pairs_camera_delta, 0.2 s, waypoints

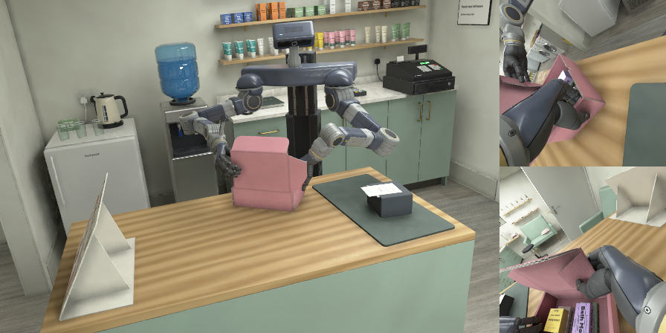R -33 3 1514, 80 54 -28, -51 36 -78, 15, tips 14 35 122, 21 64 124, 4 65 125, -12 68 121, -27 69 109. L 194 79 1580, -4 99 15, 87 11 -48, 3, tips 15 -37 124, 19 -56 125, 3 -54 125, -13 -53 121, -27 -52 110. Base. Camera 1555, -8 -93 -35

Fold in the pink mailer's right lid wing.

R: position x=-3 y=+0 z=+3 rotation rx=+0.8 ry=+0.0 rz=-0.1 grip=-15 thumb thumb_x=+1 thumb_y=+8 thumb_z=-2 index index_x=+0 index_y=-3 index_z=-1 middle middle_x=+1 middle_y=-5 middle_z=-2 ring ring_x=+0 ring_y=-1 ring_z=+0 little little_x=+1 little_y=-3 little_z=+0 | L: position x=+1 y=+6 z=+2 rotation rx=+0.2 ry=+0.1 rz=-0.2 grip=-3 thumb thumb_x=+4 thumb_y=-37 thumb_z=-20 index index_x=+0 index_y=+22 index_z=-11 middle middle_x=+1 middle_y=+10 middle_z=-6 ring ring_x=+1 ring_y=+4 ring_z=-2 little little_x=+0 little_y=+0 little_z=+0 | base forward=+0 left=+0 turn_left=+0.0
